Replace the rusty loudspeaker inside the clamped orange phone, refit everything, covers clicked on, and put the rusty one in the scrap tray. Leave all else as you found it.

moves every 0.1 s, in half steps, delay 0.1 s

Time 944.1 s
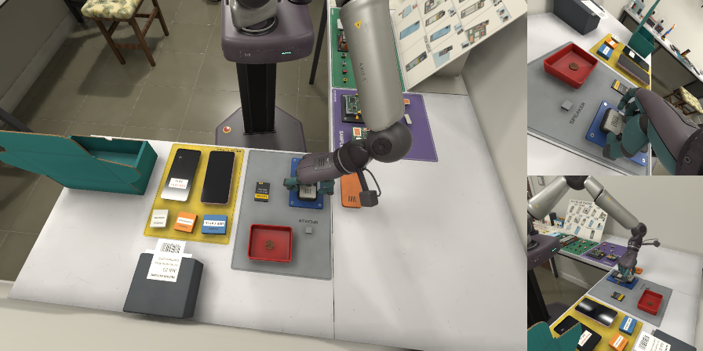C563 R527642313499600495401499513030t516516607i516578607m507543573r490539563l479539558e531537381

R475486503504496499500r500500502
R462496502506496498500l500500501
R458506503508496497500r500501501e475498488
R467512501506496498500r500501501e478502486
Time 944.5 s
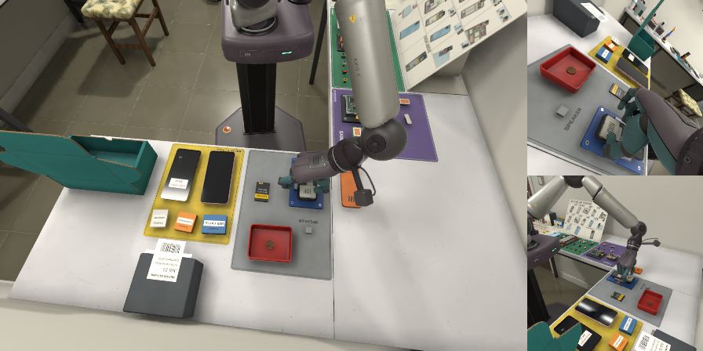C563 R522641314500600498401500511030t516516607i516578607m507543574r490539565l479539559e528535381

R480516502
R491518501
R497518502
R498522504
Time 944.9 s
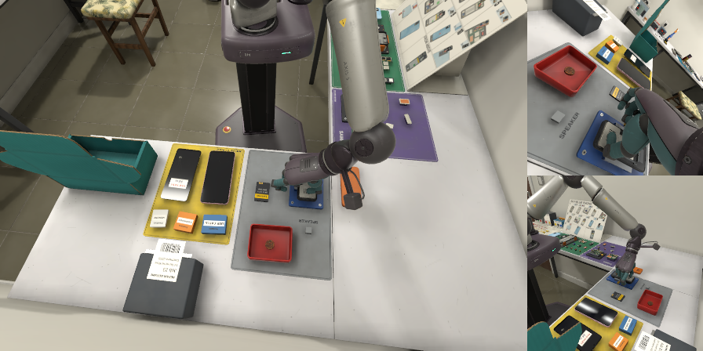C563 R520642313501600499400501509029t516517607i516578607m507543574r490540566l479539559e526535380

R498524504
R496524505
Rt501497501
R496516505
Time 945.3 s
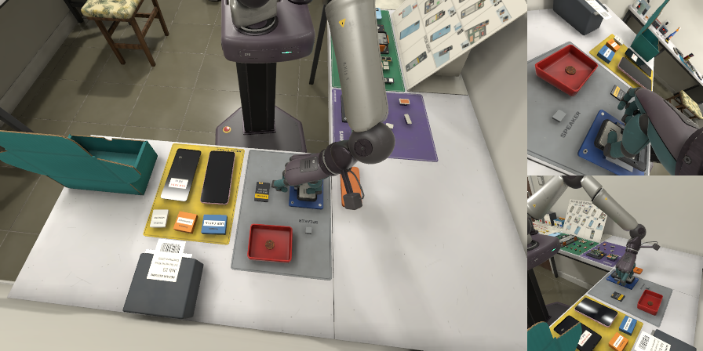C563 R520643313502600499400502509028t515518606i516578607m507543574r490540566l479539559e526535380

R493506505
R495496503t501496501
R496486505t501497501
R498482504
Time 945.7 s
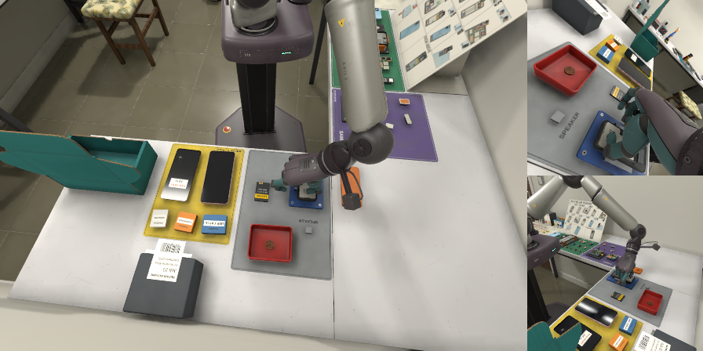C563 R520642314501600500400501509031t516515607i516578607m507543574r490540566l479539559e526535380

hold
Rt500501499
hold
hold
R498488501t500501500
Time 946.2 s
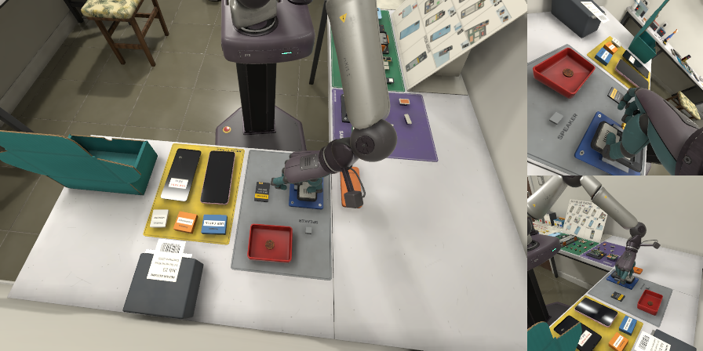C563 R520640314500600500400500509030t516516607i516578607m507543574r490540566l479539559e526534381

R494478502
R475476503
R450482508500502500500
R419492510
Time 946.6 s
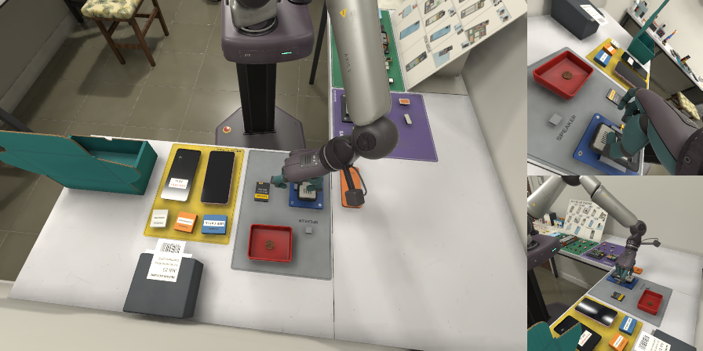C563 R518637314500600500400500509029t516516607i516578607m507543574r490540566l479539559e525532382

R402502513
R406522512
R424538509
R455546505
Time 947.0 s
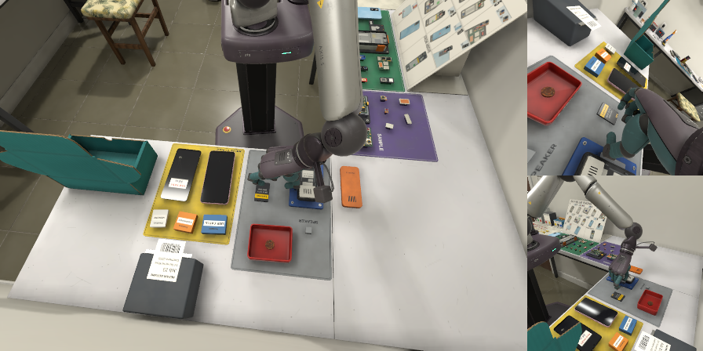C563 R502639316500600500401500510029t516516607i516578607m507543574r490540566l479539559e520529381

R478544503
R492528503
hold
hold
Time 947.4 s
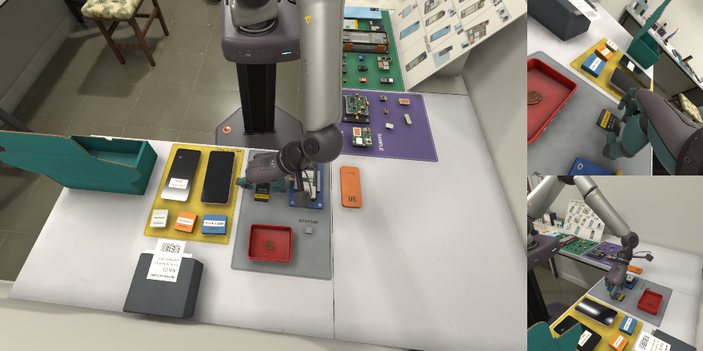C563 R498646316500600500401500510029t516516607i516578607m507543574r490540566l479539559e520532379

hold
R498508501500502500500
R498516501
R497520500e495514486
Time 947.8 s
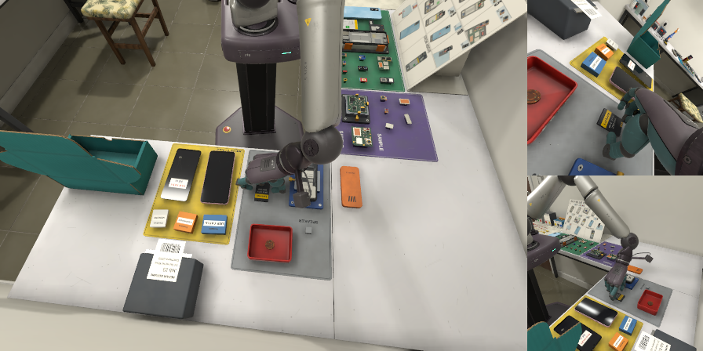C563 R498647316500600500401500511029t516516607i516578607m507543574r490540566l479539559e520533378

R497516500
R498510501
hold
hold
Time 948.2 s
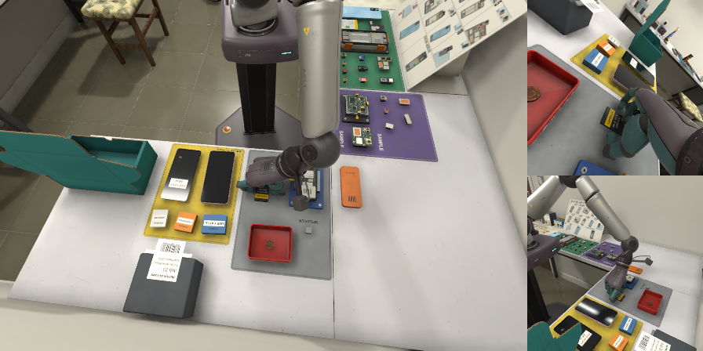C563 R498650316500600500401500511029t516516607i516578607m507543574r490540566l479539559e520534377

hold
Rt500505499i500495500
hold
Rt500505499i500495500
Ri500495500
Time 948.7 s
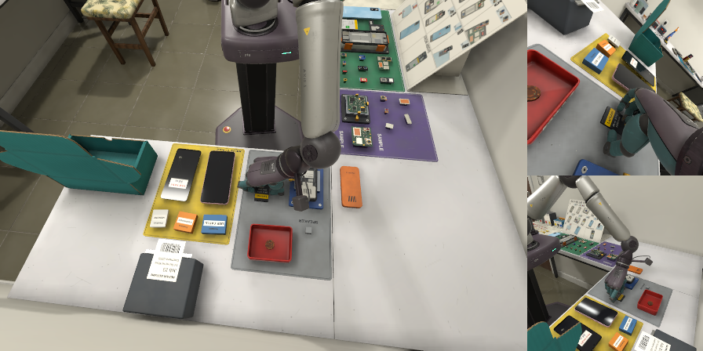C563 R498650316500600500401500511022t516521606i517573607m507543574r490540566l479539559e520534377

Ri500495500
Rt501501500i501495500
Rt501501500i501495500
Rt500502500i500498499
Rt500503499i500498498m500500498r500500498l500500498
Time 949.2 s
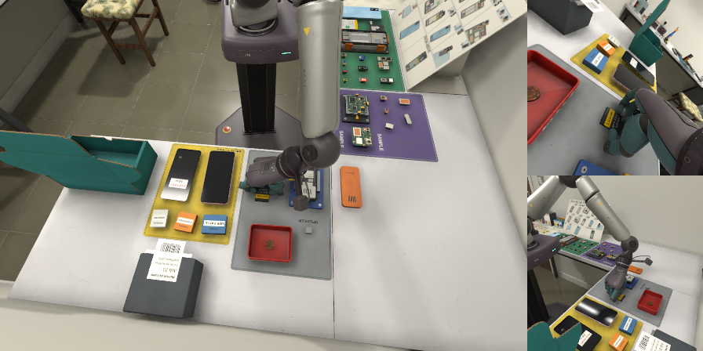C563 R498649316500600500401500511019t517522606i517569608m507543574r490540566l479539559e519534377

Rt500506499i501495498m500500497r500500497
Ri501494498m500500497l501500497
Rt500506498i501493498m500500497r500500497
Ri501492498m500500497r500500497l501501498
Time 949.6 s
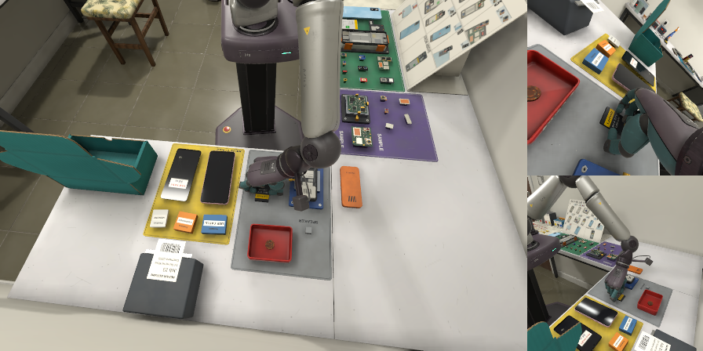C563 R498649316500600500401500511018t517523607i517569608m507543570r490540563l479539556e519534377

Rt500507497i501492497m500500497r500500497l500500498
R497498502
R497486502t501509497i502490496m500500497r500501497l500500498
R500470503502500499500
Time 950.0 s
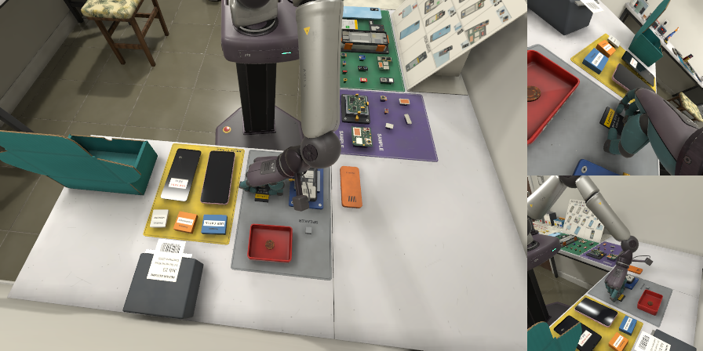C563 R498649316500600500401500511018t517523607i517569608m507543567r491540559l479540554e519534377

R509448503500500497500
R523436508501500494500t500509497m500501498r499501498l500501498
R550438516504500492500
R573452524506502491500
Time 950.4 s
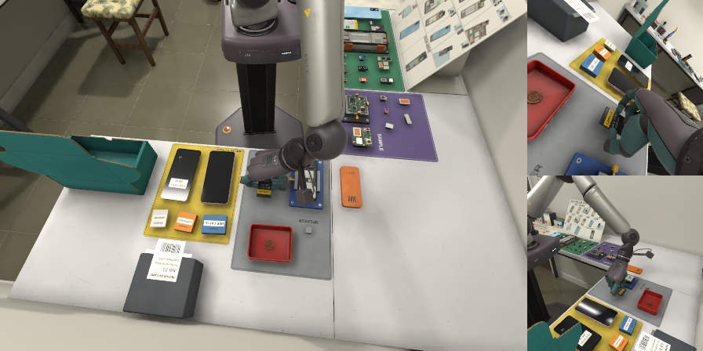C563 R502639317502600501401502511019t517523607i517569608m507544564r490541557l478541552e518528382

R594472530506502488500m500501499r500501499l500501499
R602488531506502488500
R599500531505502489500
R588508529503500491500
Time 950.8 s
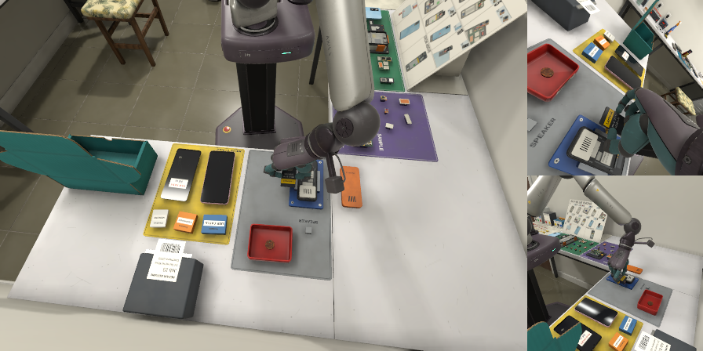C563 R519636322509600505401508513019t517523607i517569608m507545563r490542556l478542551e522527385

R564516521503500493500
R536520514e509512491
R515516507
R502508503
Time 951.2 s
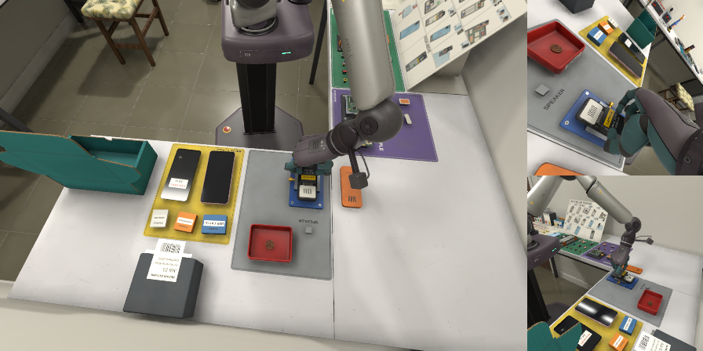C563 R528639325511599506401511513019t517523607i517569608m507545563r490542556l478542551e524529385

hold
hold
hold
R498504504494500499500
R498508504490502500500
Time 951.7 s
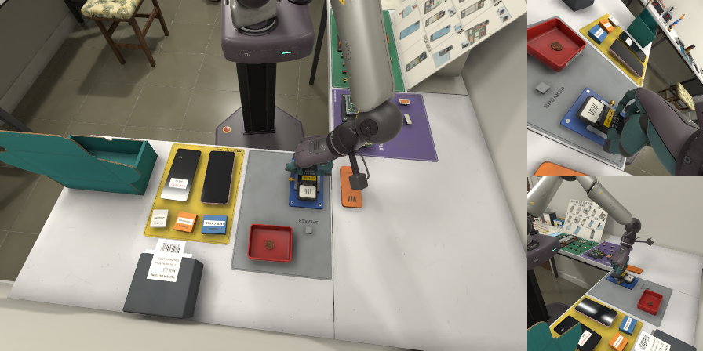C563 R528640325512599505401511513019t517523607i517569608m507545563r490542556l478542551e524529385

R498510504
R498508501
R498506497498500501500
R497504495498500501500
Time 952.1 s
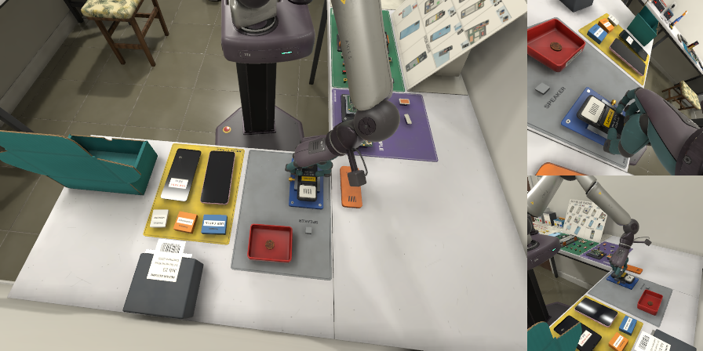C563 R528642325511599501401511513019t517523607i517569608m507545563r490542556l478542551e525529385

R498502497493500500500
R497502500488500501500
R495500503488498501500
R495500503491498501500
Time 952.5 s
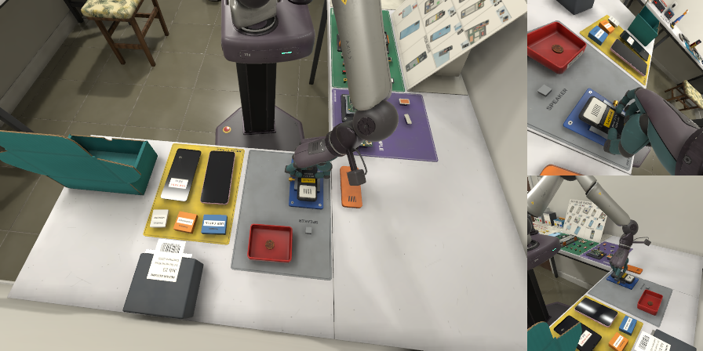C563 R528642324511599496401511512019t517523607i518569608m507545563r490542556l478542551e526528386

hold
hold
R496498501
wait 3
Rt500507497i501493498r500501500
Rt500502499i500498499r500501500
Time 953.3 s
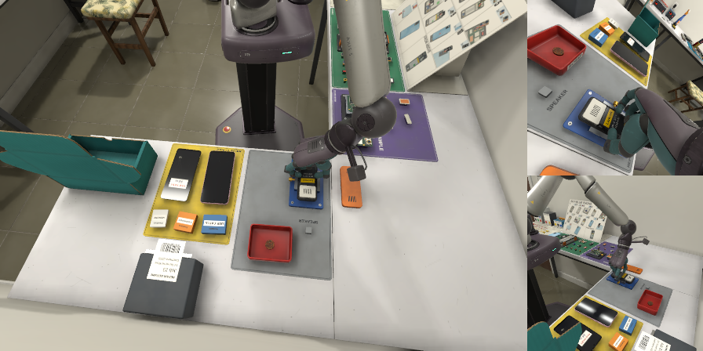C563 R528642324510599495401511511019t517523607i517569608m507545563r490543556l478542551e527528387

Rt500499500i500501500r500499500
Rt500496500i500503500r500499500
Rt499494500i499506500
Rm500499505r500499504l500498504
Rt500499500m500500506r500499503l500499503
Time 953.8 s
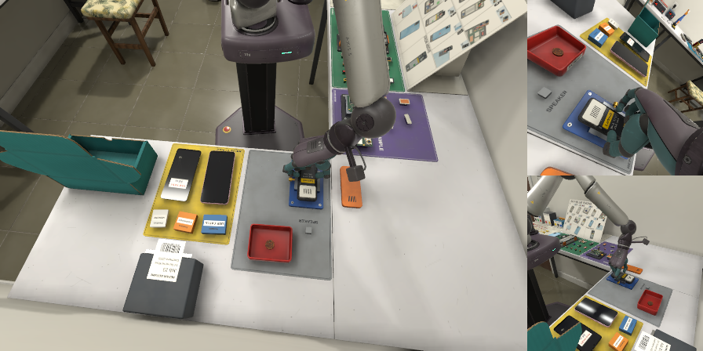C563 R527642324510599495401511511027t516517607i517574608m507545564r490541557l478541552e526528387

Rm500500506r500499507l501498506
Rm500500505l501499504
Rm500499505l500500503
Rr500500502l500500502
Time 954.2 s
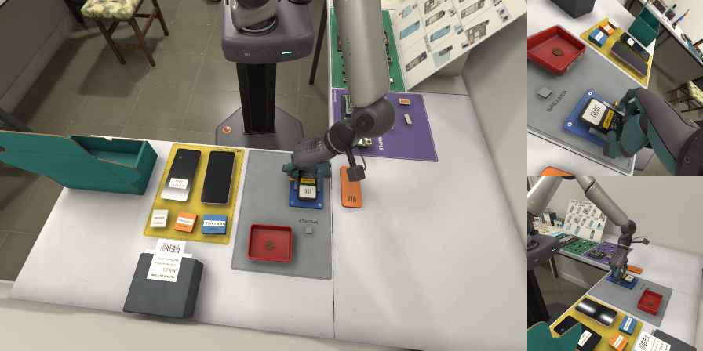C563 R527642324510599495401511511027t516518607i516575608m507544572r490540564l478539558e527528387

Rr500500502
hold
Rl501500501
Rt499496502i499506503
R500490503t499494505i499507505
R501480502498498501500t499495504i499505504
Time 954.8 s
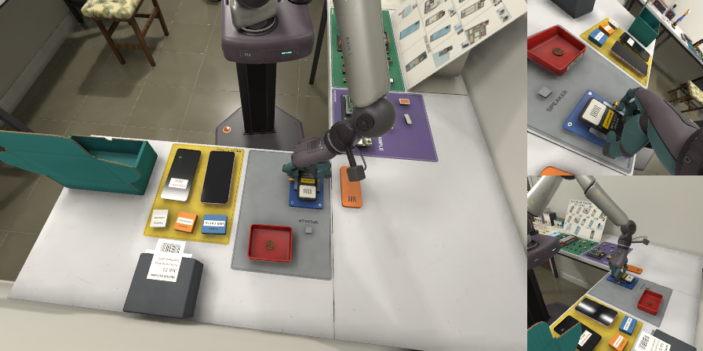C563 R527642324510599495401511511030t516516608i516579610m507544574r490540566l479539560e526527387

R516468501494498502500
R535466498491500504500
R566472493483500507500
R590482489476500512500
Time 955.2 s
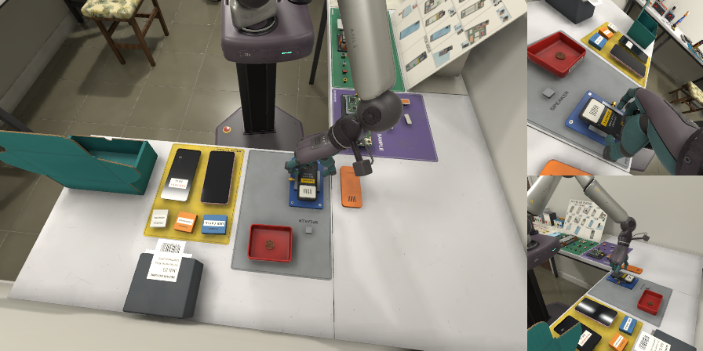C563 R531638324509599491401510511036t515512612i515582613m507544574r490540566l479539560e529526390

R606496487470500513500
R607508486469500515500e576550515
R592528489472500512500
R572542491478500510500
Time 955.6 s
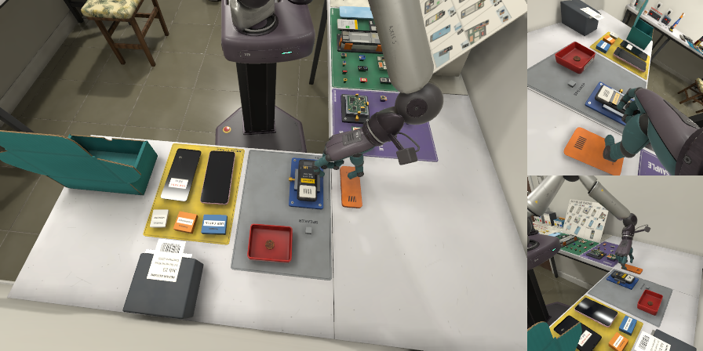C563 R549637321501597475401503509035t515512612i515582613m507544574r490540566l479539560e542534393

R544546496485500506500
R522538500
R504524502496500501500
hold
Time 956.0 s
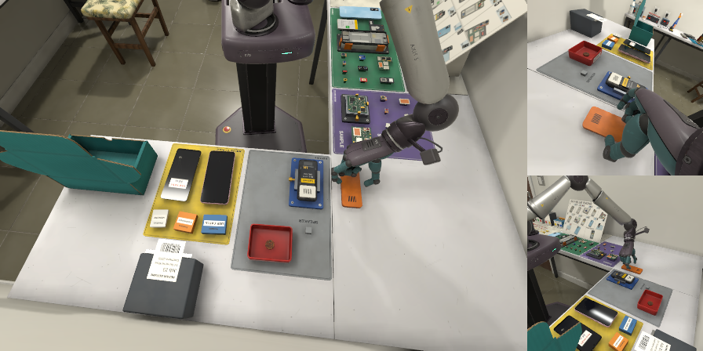C563 R556645319497594466400500509035t515512612i515582613m507544574r490540566l479539560e548541393

hold
hold
R500506500
R500514500
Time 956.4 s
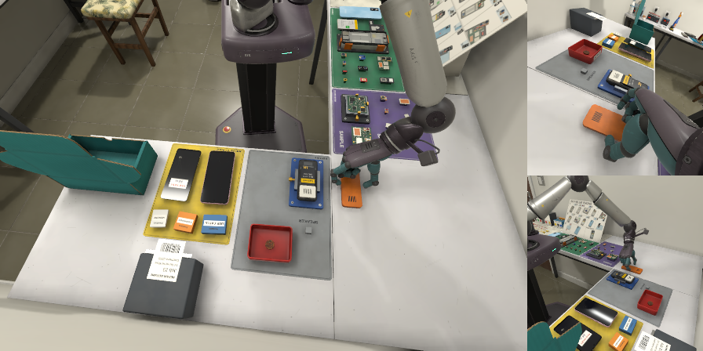C563 R556646319497594466400500509035t515512612i515582613m507544574r490540566l479539560e549541393

R500520500
R498516501
hold
hold
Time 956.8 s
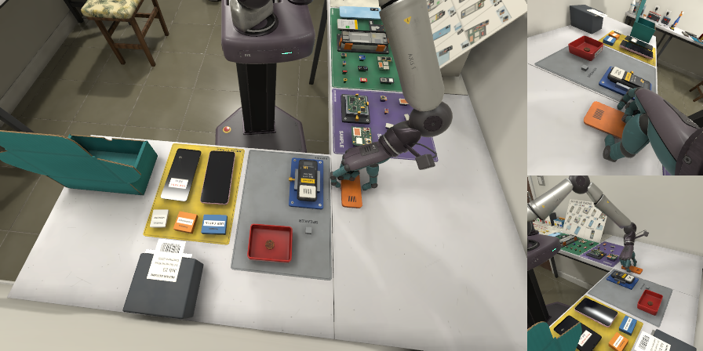C563 R557649319497594466400500509035t515512612i515582613m507544574r490540566l479539560e549543392

hold
R498502501t501505495i501495495
hold
R498500501
Rt500501500i500500501
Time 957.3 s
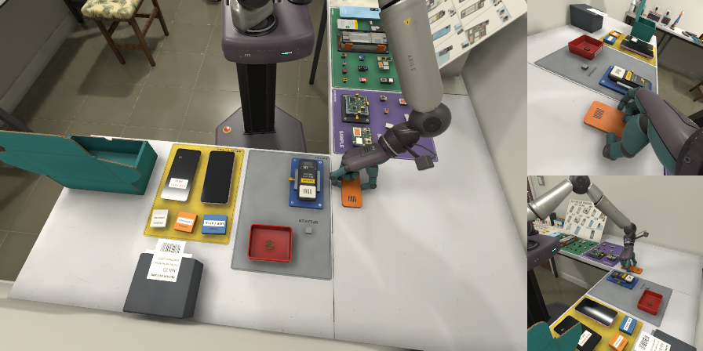C563 R557649319497594466400500509029t516516607i516578608m507544574r490540566l479539560e550543392

Rt499504500i500496500m500500498r500500498l500500498
Rt500508500i501492499m500500497r500500497
Rt500509499i501491498m500500497l501500497
Rt501507498i501493497m500500497r500500497
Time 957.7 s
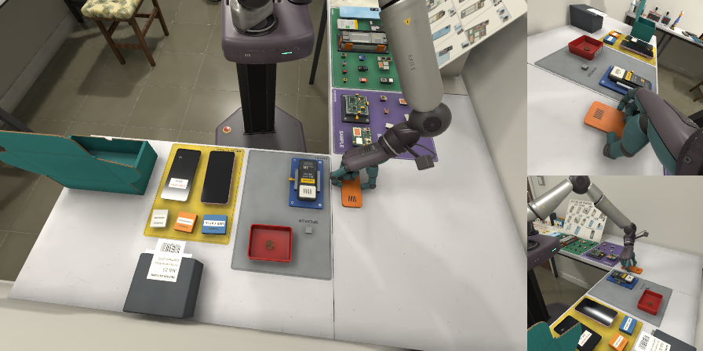C563 R557649319497594466400500509028t516518608i516576609m507544571r490540563l479539557e549543392

Rm500500497r500500497l500500498
Rt500508497i501492496m500500497r500500497l500500498
Rt500511497i501490497m500500497r500500497l500500498
hold
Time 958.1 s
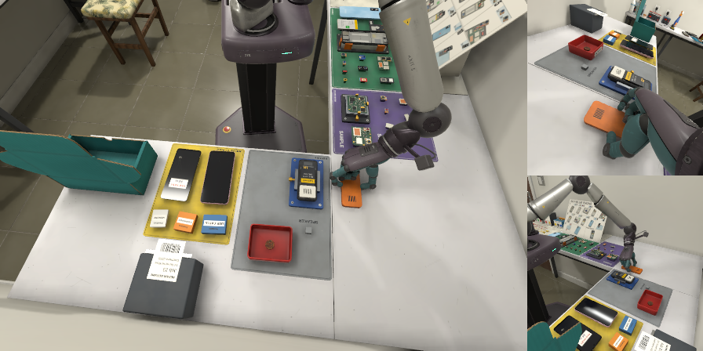C563 R557649319497594466400500509028t516518607i516577608m507544567r490540560l479539554e549543392

R498488501i502489497m500500497r500501498l500501498
R497470502
R487450502
R467436506m500501498r499501498l500501499
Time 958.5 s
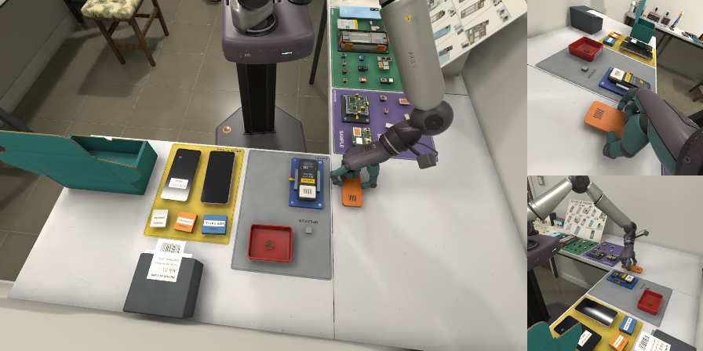C563 R556645319497594466400500509028t516518607i517577608m507544564r491541558l479540553e548541393

R439438506
R406452509
R385474510t501511497r500501499l500501499e451446510
R379492512e453456503
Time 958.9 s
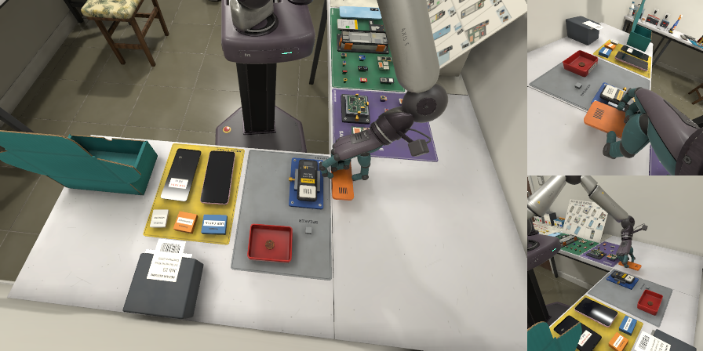C563 R543637320497594466400500509028t516518607i517577608m507545563r490542556l478541552e541530396

R396504512e464470498
R425512508
R457514505
hold
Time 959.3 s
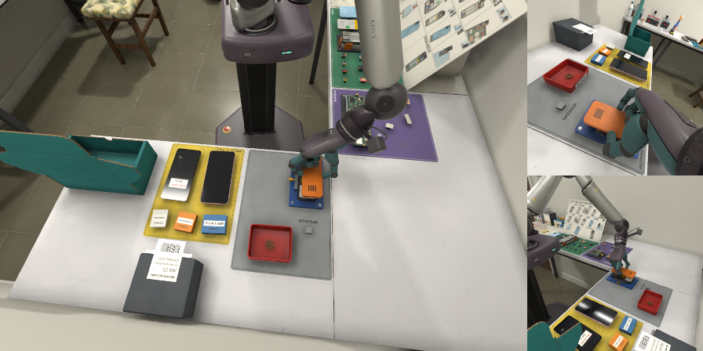C563 R528638321497594466400500509028t517518607i517577608m507545563r490543556l478542551e537527396

hold
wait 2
R500504503500502500500
R500510503503502500500
R500514503
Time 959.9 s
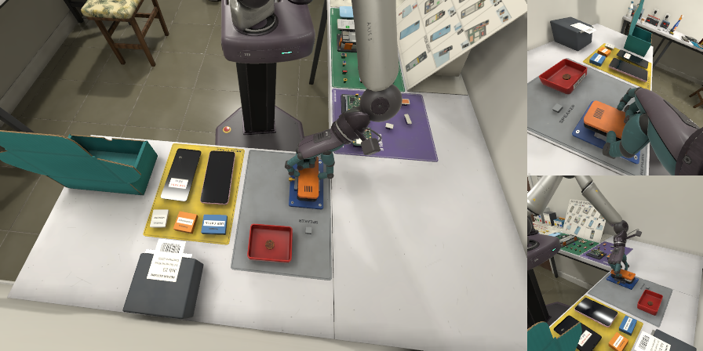C563 R528639322497594466400500510028t517518607i517577608m507545563r490543556l478542551e537527395

R500514503
R498510501
R498506501
R498504501
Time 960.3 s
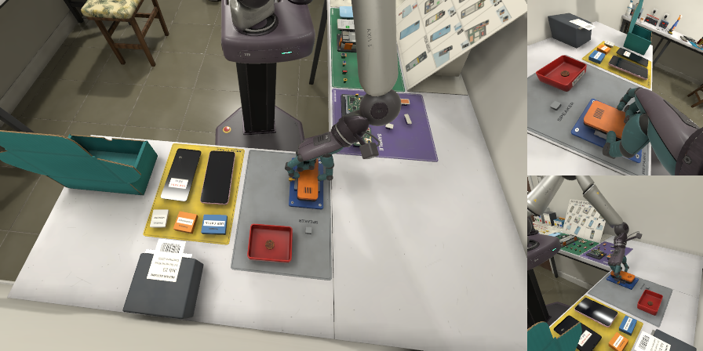C563 R528642322496594467401500510028t517518607i517577608m507545563r490543556l478542551e538529394

hold
R498502501
hold
hold
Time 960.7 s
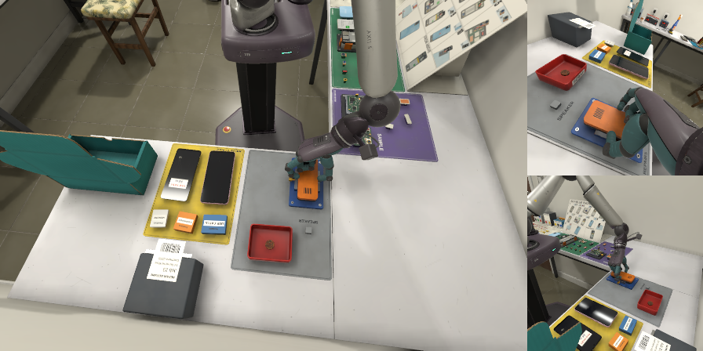C563 R528642322496594467401500510028t517518607i517577608m507545563r490543556l478542551e538529394

R498496501t500505499i501494499
R498494501t499500500i500499500
R498492501t500498500i500502500
R498492501t499495503i499505504
R498484501t499495504i499505505m500500501r500500501l500500501
